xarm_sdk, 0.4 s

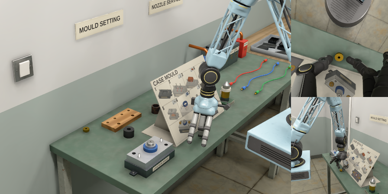R 449 139 39, 1 0 -100, -46 89 0, 40, tips 0 -32 175, 30 124 157, 0 31 178, -30 125 157. Base. Camera -574 1440 1023, 66 -61 -45, -67 -74 2
arm.set_servo_cartesian([449.3, 139.1, 38.5, -179.8, 0.2, -152.5])
arm.set_gripper_position(223)
arm.move_thumb(0.0, -32.5, 175.4)
arm.move_index(30.3, 124.3, 156.9)
arm.move_middle(0.0, 30.8, 177.9)
arm.move_ring(-30.3, 124.6, 157.0)
base.move(0.0, 0.0, 0.0)

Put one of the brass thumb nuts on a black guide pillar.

arm.set_servo_cartesian([449.7, 139.6, 29.3, -179.8, 0.3, -152.4])
arm.set_gripper_position(221)
arm.move_thumb(0.0, -32.3, 175.4)
arm.move_middle(0.0, 30.6, 177.9)
arm.move_ring(-30.3, 125.0, 157.3)
base.move(0.1, 0.0, 0.0)
